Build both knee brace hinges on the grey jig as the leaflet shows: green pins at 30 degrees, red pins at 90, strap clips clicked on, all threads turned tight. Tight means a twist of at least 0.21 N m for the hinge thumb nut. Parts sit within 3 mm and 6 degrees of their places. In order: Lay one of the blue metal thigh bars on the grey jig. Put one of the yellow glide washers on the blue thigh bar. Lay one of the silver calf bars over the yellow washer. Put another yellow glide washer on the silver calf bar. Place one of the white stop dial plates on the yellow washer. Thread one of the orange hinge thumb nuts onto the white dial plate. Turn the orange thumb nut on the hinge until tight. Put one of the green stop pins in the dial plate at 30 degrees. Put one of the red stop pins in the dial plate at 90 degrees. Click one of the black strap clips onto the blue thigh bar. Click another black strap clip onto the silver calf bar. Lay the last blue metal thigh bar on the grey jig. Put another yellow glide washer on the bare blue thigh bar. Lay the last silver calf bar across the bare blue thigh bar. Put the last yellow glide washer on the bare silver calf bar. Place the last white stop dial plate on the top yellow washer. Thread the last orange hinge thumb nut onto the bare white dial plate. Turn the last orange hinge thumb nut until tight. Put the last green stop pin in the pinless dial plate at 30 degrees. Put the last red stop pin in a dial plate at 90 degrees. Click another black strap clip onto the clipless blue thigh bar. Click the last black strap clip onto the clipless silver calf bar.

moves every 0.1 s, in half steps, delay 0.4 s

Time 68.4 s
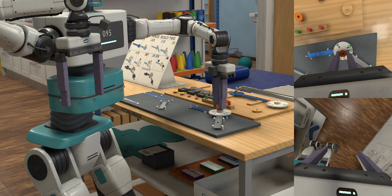C514 R451579549500600500446500416128e377517534 L564623674500600500533500406027e538547744

L501500499500616500500e501496499
L500500500500618500500
L500500500500618500500
L500500500500616500500
L500500500500616500500e501496501
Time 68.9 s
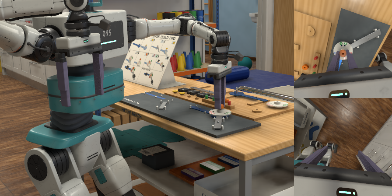C514 R451578549500600500446500416128e377517534 L564623674500600500429500429027e538547744

L500500500500616500500
L500500500500616500500
L500500500500618500500
L500500500500618500500e501496501
L500500500500616500500
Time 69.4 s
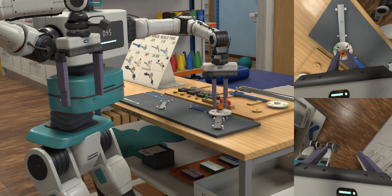C514 R451579549500600500446500416128e377517534 L564623674500600500405500533027e538547744

L501500501500616500500
L501500501500618500500
L501500501500610500500e501496499
L500500500501598499500
L500500500500570500500
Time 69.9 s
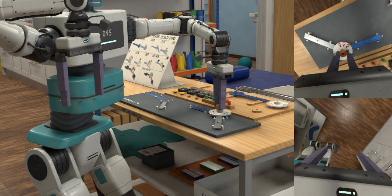C514 R451579548500600500446500416128e377517534 L564623674500600500488500599027e538547744

L499500501500532500500
L500500500500508500500
hold
hold
hold
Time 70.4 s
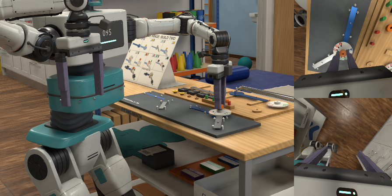C514 R451579548500600500446500416128e377517534 L564623674500600500559500581027e538546744

L500500500500500500510
L500500500500500500509
hold
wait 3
L500500500500480500500
L500500500500444500500
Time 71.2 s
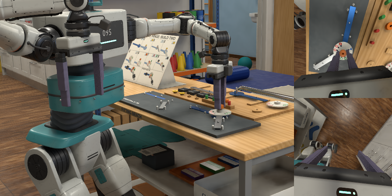C514 R451579548500600500446500416128e377517534 L564623674500600500559500581037e538546744

L500500500500414500500
Re501500501 L500500500500394500500e500496500
L499500501500386500500
L500500500500384500500
L500500500500384500500
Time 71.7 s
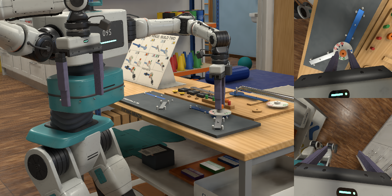C514 R451579548500600500446500416128e377517534 L564623674500600500525500597036e538547744

L500500500500384500500
L500500500500382500500e503496497
L500500500500382500500
L501500499500384500500
L500500500500384500500
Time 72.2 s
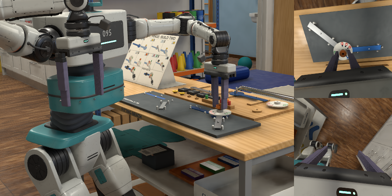C514 R451579548500600500446500416128e377517534 L564623674500600500425500566036e537547744

L500500500500384500500e501498499
L499500501500384500500
L500500500500382500500
L500500500499382501500
L500500500499384501500e503496500
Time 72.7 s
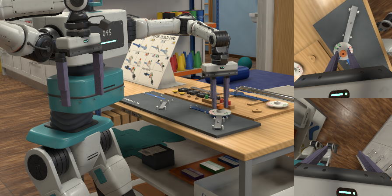C514 R451579548500600500446500416128e377517534 L564623674500600500408500461036e538547744

L500500500500384500500
L500500500500384500500
L500500500500384500500
L500500500500382500500
L500500500500384500500e501496501
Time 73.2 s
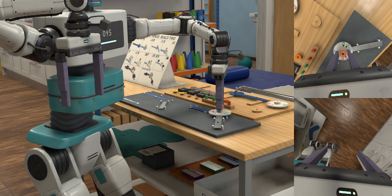C514 R451579549500600500446500416128e377517534 L564623674500600500496500400036e538547744

L500500500500390500500
L500500500500402500500
L499500501500430500464
L500500500499468499500
hold
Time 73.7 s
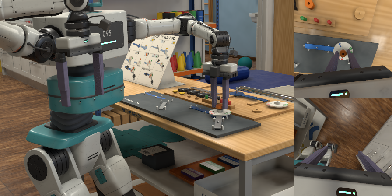C514 R451579548500600500446500416128e377517534 L564623674500600500587500451036e538547744

hold
hold
hold
L500500500500520500500
L500500500501556501500
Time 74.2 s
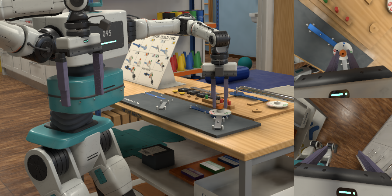C514 R451579548500600500446500416128e377517534 L564623674500600500598500481029e537547744

L500500500501586501500
L500500500500604500500e501496499
L500500500500614500500
L500500500500618500500
L500500500500618500500
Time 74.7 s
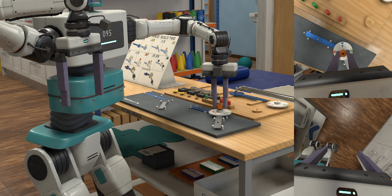C514 R451579548500600500446500416128e377517534 L564623674500600500584500445029e538548744

L500500500501616499500e503494497
L500500500501616499500
L500500500500616500500
L501500501501616501500
L501500501501618499500
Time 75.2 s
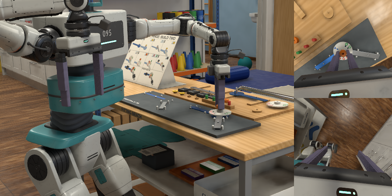C514 R451579548500600500446500416128e377517534 L564623674500600500489500401029e537547744

L500500500501618499500e501496499
L500500500500616500500
L500500500500616500500
L500500500500618500500
Re501500501 L500500500500618500500e500494500
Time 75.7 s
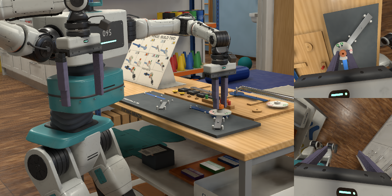C514 R451578548500600500446500416128e377517534 L564623675500600500406500467029e538547744

L500500500500616500500
L500500500499616499500
L500500500499618499500
L500500500500618500500
Re501500501 L501500499500616500500e500496500
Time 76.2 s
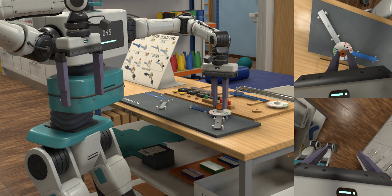C514 R451579549500600500446500416128e377517534 L564623675500600500429499570029e538546744

L501500499500610500500
L500500500500598500500
L500500500500570500500
L500500500500532500500
hold
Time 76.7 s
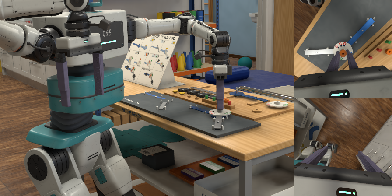C514 R451579549500600500446500416128e377517534 L564623674500600501531499595029e538546744

hold
L500500500500500500510
L500500500500500500507
hold
hold
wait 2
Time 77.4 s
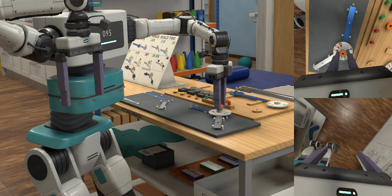C514 R451579548500600500446500416128e377517534 L564623674500600500559499581029e538547744

L500500500500494500500
L500500500500462500500
L500500500500428500500e500498503
L500500500500404500500
L500500500500390500500
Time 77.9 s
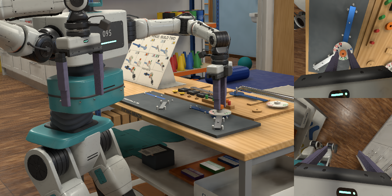C514 R451579548500600500446500416128e377517534 L564623674500600500558499582036e538547744

L500500500500384500500e500498503
L500500500499382499500
L500500500499384499500
L500500500500384500500
L500500500500382500500e503496497
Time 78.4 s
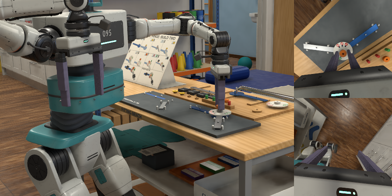C514 R451579548500600500446500416128e377517534 L564624674500600500471500596036e538547744

L500500500500382500500
L500500500500384500500
L500500500500384500500
L500500500499384501500e501498499
L499500501499384501500
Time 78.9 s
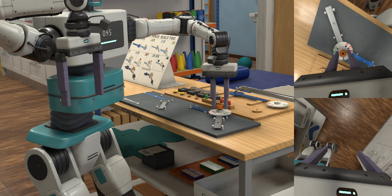C514 R451579548500600500446500416128e377516534 L564624674501600500403500526036e538547744

L500500500500384500500
L500500500500384500500
L500500500500382500500e501498499
L500500500500382500500
L499500499500384500500
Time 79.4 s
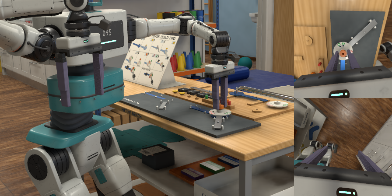C514 R451579549500600500446500416128e377516534 L564623675500600500443500418036e538547744

L500500500500384500500
L500500500500384500500e501496501
L500500500500386500500
L500500500499396499500
L500500500499412499464
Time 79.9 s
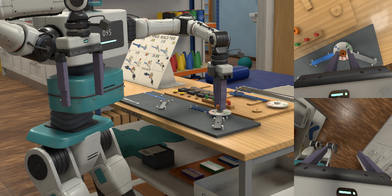C514 R451579548500600500446500416128e377516534 L564623674500600500549500413036e538547744

L500500500500448500500
hold
hold
hold
hold
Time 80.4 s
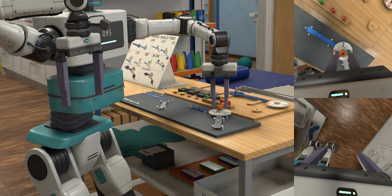C514 R451579549500600500446500416128e377517534 L564623674500600500598500480036e538547744

L500500500500506500500
L500500500500536500500
L500500500500572500500
L500500500500598500500e501492501
L500500500500610500500
L500500500500616500500
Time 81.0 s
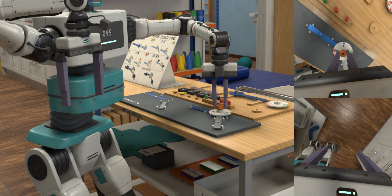C514 R451579548500600500446500416128e377517534 L564624674500600500597500475028e538548744

L500500500501618501500
L500500500501616501500
L500500500500616500500
L500500500500618500500e501494501
L500500500500616500500
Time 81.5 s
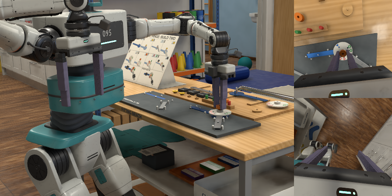C514 R451579548500600500446500416128e377517534 L564624674500600500532500405028e538547744

L500500500500616500500
L500500500501618499500
L500500500501618499500
L500500500500616500500e503496497
L500500500500616500500
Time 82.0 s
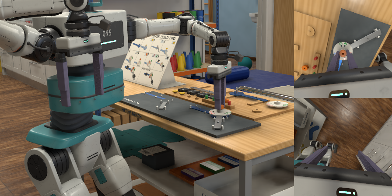C514 R451579548500600500446500416128e377517534 L564624674500600500429500429028e537547744

L500500500501616499500
L500500500501618499500
L500500500500618500500e501496499
L500500500500616500500
L500500500500616500500
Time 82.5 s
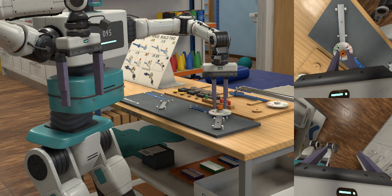C514 R451579548500600500446500416128e377517534 L564624674500600500402500522028e538547744

L500500500500618500500
L500500500500616500500e501496501
L500500500500604500500
L500500500500586500500
L501500501500552500500
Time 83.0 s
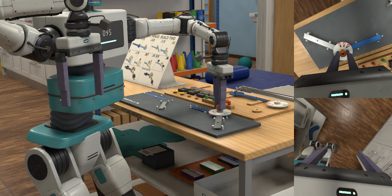C514 R451579548500600500446500416128e377516534 L564624674500600500477500597028e538547744

hold
hold
hold
L500500500500500500510
L500500500500500500508
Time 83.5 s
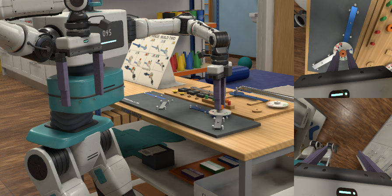C514 R451579548500600500446500416128e377517534 L564624674500600500559500581028e538547744

hold
hold
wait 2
L500500500500480500500
L500500500500444500500
L500500500500414500500
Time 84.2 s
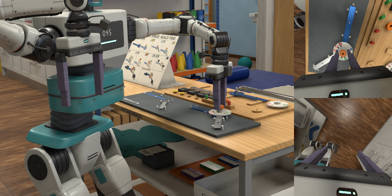C514 R451579548500600500446500416128e377517534 L564624675500600500559500581036e538547744

L500500500500394500500e501496501
L500500500500386500500
L500500500500384500500
L500500500500384500500
L500500500500384500500e501498499
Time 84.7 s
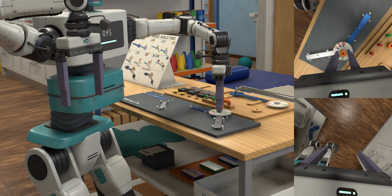C514 R451579548500600500446500416128e377517534 L564624675500600500503500600036e538547744

L500500500500384500500
L500500500500382500500
L500500500500382500500
L500500500500384500500e503498497
L500500500500384500500
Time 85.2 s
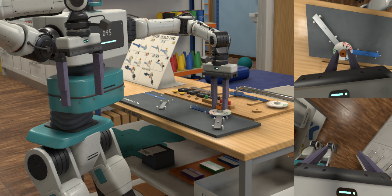C514 R451579548500600500446500416128e377516534 L564624674500600500412500547036e538547744

L499500499500384500500
L500500500500384500500
L500500500500384500500e501498499
L500500500500382500500
L500500500500382500500
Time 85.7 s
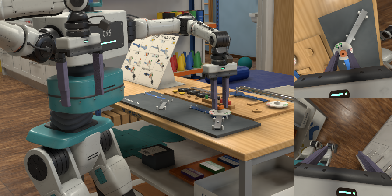C514 R451579548500600500446500416128e377517534 L564624674500600500419500441036e538547744

L500500500500384500500
L500500500500384500500e501496501
L500500500500384500500
L500500500500384500500
L500500500499390499500
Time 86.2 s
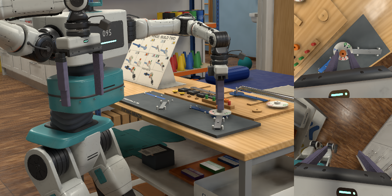C514 R451579548500600500446500416128e377517534 L564624674500600500518500402036e538548744

L500500500499402499500e500496503
L499500501499430501464
L500500500499468501500
L500500500500492500500
hold
